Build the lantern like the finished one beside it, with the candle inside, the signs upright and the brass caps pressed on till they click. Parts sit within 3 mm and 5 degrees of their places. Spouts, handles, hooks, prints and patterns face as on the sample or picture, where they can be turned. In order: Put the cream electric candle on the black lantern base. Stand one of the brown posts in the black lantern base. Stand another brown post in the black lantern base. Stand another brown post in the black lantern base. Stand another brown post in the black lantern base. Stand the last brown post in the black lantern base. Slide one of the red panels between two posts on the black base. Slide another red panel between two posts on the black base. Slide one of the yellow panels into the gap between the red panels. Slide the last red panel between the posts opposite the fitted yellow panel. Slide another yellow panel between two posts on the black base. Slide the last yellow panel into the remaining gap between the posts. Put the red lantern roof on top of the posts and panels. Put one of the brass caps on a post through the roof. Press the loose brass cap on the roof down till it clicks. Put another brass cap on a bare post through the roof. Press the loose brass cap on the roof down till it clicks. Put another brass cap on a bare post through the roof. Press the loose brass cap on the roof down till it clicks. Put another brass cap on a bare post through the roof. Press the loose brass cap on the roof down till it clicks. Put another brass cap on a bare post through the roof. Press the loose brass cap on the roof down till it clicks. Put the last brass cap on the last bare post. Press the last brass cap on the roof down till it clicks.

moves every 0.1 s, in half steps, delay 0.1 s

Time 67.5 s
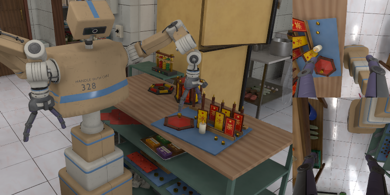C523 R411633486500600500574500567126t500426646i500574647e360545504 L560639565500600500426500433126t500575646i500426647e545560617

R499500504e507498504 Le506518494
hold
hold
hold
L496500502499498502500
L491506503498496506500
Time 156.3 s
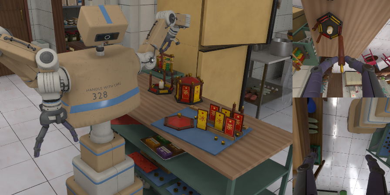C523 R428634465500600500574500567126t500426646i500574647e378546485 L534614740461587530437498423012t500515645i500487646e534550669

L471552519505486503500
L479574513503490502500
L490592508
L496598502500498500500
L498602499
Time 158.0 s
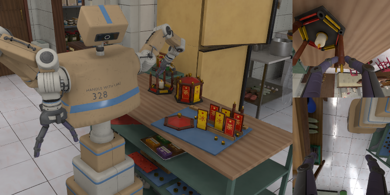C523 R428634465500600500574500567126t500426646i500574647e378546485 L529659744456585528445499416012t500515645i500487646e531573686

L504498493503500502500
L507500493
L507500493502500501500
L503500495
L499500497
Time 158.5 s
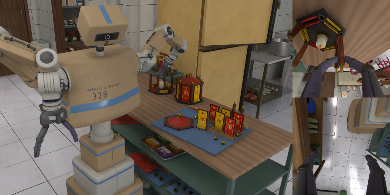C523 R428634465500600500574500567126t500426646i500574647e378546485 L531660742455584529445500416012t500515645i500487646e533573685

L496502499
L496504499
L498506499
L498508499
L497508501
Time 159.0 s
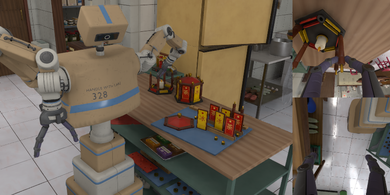C523 R427634465500600500574500567126t500426646i500574647e378546485 L531662742455584529445499416012t500515645i500487646e533574685

L497508501
hold
hold
L500502500
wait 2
L497508501t500486494i500522489
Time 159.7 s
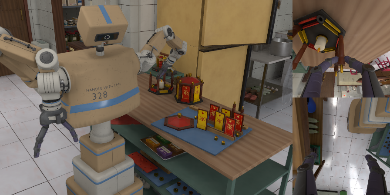C523 R427634465500600500574500567126t500426646i500574647e378546485 L531663742454584529445500416012t500515645i500487645e533575686

L497512501t500478489i500533481
L497516501t500476488i500535479
L499516502
Lt500476488
hold
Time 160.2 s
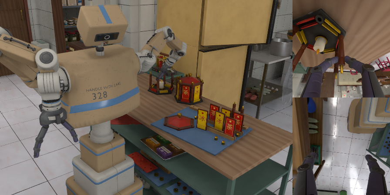C523 R427635465500600500574500567126t500426646i500574647e378546485 L530665742454584530445500416010t500514645i500487645e533576686

hold
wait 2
L502506497501500503500
L503504495502500504500
L505500496503502502500
L505498496503502502500
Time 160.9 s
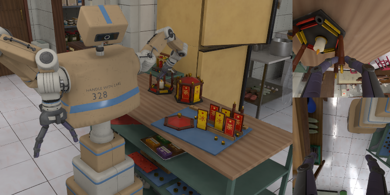C523 R427635465500600500574500567126t500426646i500574647e378546485 L531665742453582531445500416011t500515645i500487645e535577686

hold
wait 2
L498498499500500500500t500487495i500519491
Lt500501500i500501500
L497498501t500502500i500498500
Lt500504500i500496500
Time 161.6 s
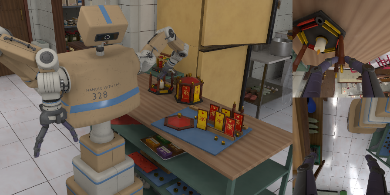C523 R427634465500600500574500567126t500426646i500574647e378546485 L532665741452582532445500417012t500515645i500487645e535577685

Lt500506500i500493500
Lt500507500i500492501
Lt500504500i500494501
hold
hold
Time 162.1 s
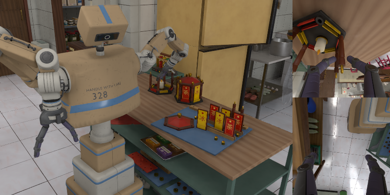C523 R428634465500600500574500567126t500426646i500574647e378546485 L531665741452582532445500417028t500523645i500478646e535577685

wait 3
L498488499
L498470499
L499446497
L502422494
L512418482498506499500
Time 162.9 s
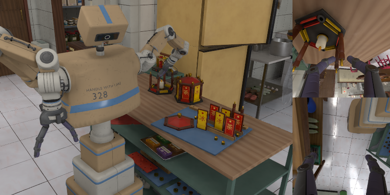C523 R428634465500600500574500567126t500426646i500574647e378546485 L532659741452582532445500417029t500523645i500478646e534573684

L528436461495514497500e496438466
L543460442492520494500
L557482425490524493500
L567494415488528492500
L568500413488528492500
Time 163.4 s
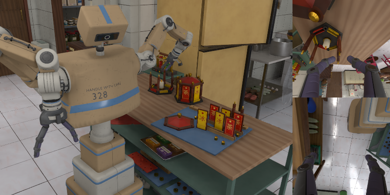C523 R427634465500600500574500567126t500426646i500574647e378546485 L542645729460585535433499426029t500523645i500477646e532558677

L570500412488530492500
L569500414488530492500
L569500411487530491500
L569500411486530493500
L570500412486530493500
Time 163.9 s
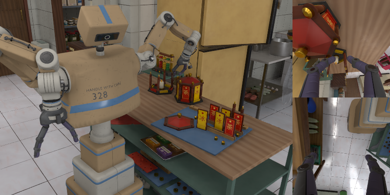C523 R428634465500600500574500567126t500426646i500574647e378546485 L562645706476590535415498447029t500523645i500477646e533554673

L570500412487530494500
L569500414487528494500e533500476
L569500414486528496500
L571498415486530496500
L568498416485530497500
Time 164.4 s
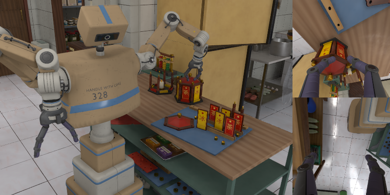C523 R428634465500600500574500567126t500426646i500574647e378546485 L582646682489595530404497473029t500523645i500477646e542554667

L568498416485530497500
L569498414487530498500
L571498415487530498500
L570498417486530500500
L568498416486530500500
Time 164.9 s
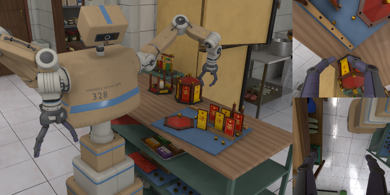C523 R428634465500600500574500567126t500426646i500574647e377546485 L602646658497598520400497501029t500523645i500477646e554557657

L571498415486530500500
L571498415484528499500
L571496415484530499500
L569500418487530498500
L565506423487528498500
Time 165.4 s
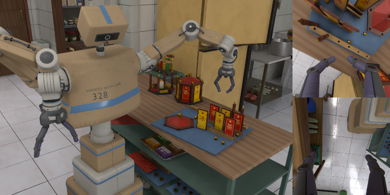C523 R428634465500600500574500567126t500426646i500574647e377546485 L622646635499600507404497529029t500523645i500477646e566563637

L549512441489520498500
L526520472494510498500
L507518493497504498500
L500508500
hold
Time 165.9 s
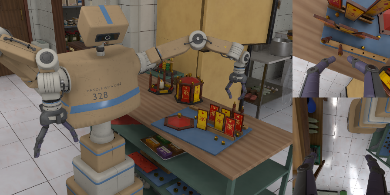C523 R428634465500600500574500567126t500426646i500574647e377546485 L633651622499600500410499543029t500523645i500477646e573572625

hold
hold
hold
hold
hold
L499510502
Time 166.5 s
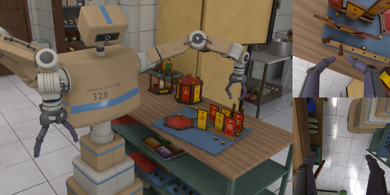C523 R428634465500600500574500567126t500426646i500574647e377546485 L633652622500600500410500543029t500523645i500477646e573572625

L500524500
L500536500
L499540502
L497538501
L497528501
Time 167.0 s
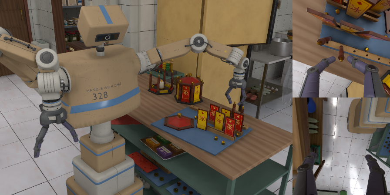C523 R428634465500600500574500567126t500426646i500574647e377546485 L633660622500600500410500543029t500523645i500477646e574576626

L497514501
hold
hold
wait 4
Lt500490500i500510500
Lt500497499i500506498
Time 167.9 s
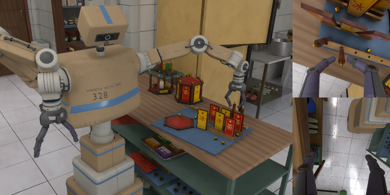C523 R428634465500600500574500567126t500426646i500574647e377546485 L634664622500600500410500543029t500523645i500478646e575578627

Lt500498500i500503500
Lt500497500i500504500
Lt500497501i500502501
Li500503501
Li500502500
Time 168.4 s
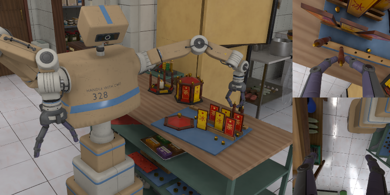C523 R428634465500600500574500567126t500426646i500574647e377546485 L634663622500600500410500543015t500517646i500484647e575578627

Lt500492497i500512495
Lt500485493i500522489
Lt500482491i500527486
L496488499
L496470499t500482492
L494442501t500483492
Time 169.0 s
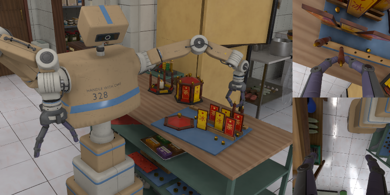C523 R428634465500600500574500567126t500426646i500574647e377546485 L634662622500600500410500543011t500514645i500486646e575578627

L496414502
L492402509e481452485
L484404521502502501500
L474418536502504501500
L464436550500506500500
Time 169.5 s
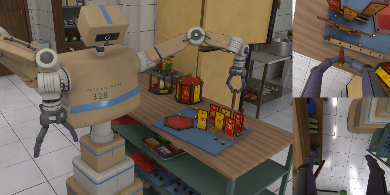C523 R427634465500600500574500567126t500426646i500574647e377546485 L632640625500600500410500544011t500514645i500486646e570566625

L456450567500508500500
L446466582502510501500
L440474590502512501500
L438478593502512501500
L437478595502510501500
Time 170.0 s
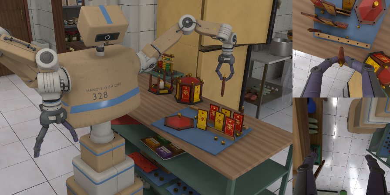C523 R427634465500600500574500567126t500426646i500574647e377546485 L619630645501600500415501552011t500514645i500486646e560554640

L436478597502510501500
L438478593502512501500
L438478596502512501500
L438478596502512501500
L438478596502512501500
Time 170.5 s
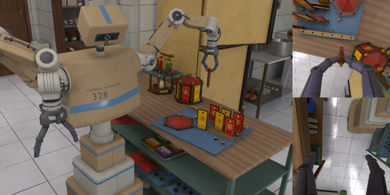C523 R428634465500600500574500567126t500426646i500574647e377546485 L602625671501600499420501560011t500514645i500486646e546548655

L438478593502512501500
L438476593502512501500
L440476594502510501500
L440478594502510501500
L440478594503512502500
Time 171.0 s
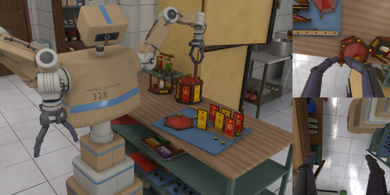C523 R427634465500600500574500567126t500426646i500574647e378546485 L586619696501600499427501568011t500514645i500486646e536546662

L438476596503512499500
L440478594503510499500
L438478593502510501500
L438478593502512501500e503526528
L440478594502512501500
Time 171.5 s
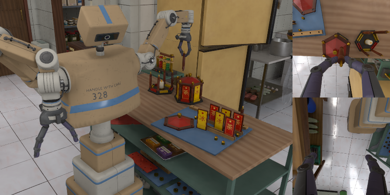C523 R427634465500600500574500567126t500426646i500574647e378546485 L569614722500600499435501576011t500514645i500486646e535550667

L440484590502510501500
L443494585503508499500
L452514572503508499500
L463534555502506501500
L474558538502504501500
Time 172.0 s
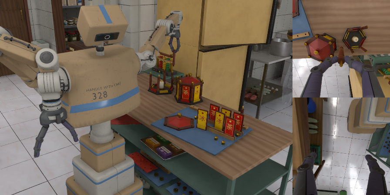C523 R427634465500600500574500567126t500426646i500574647e378546485 L556614743500600499442501582011t500514645i500486646e533564680

L486580522
L493594510
L497604505
L499606502
L498606499
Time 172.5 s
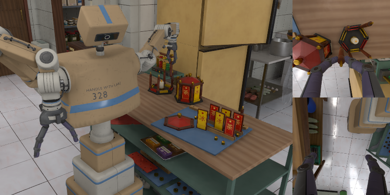C523 R427634465500600500574500567126t500426646i500574647e378546485 L553639748500600499443501582011t500514645i500486646e531572685

L498588499
L498562499
L498534499
L498510499
hold
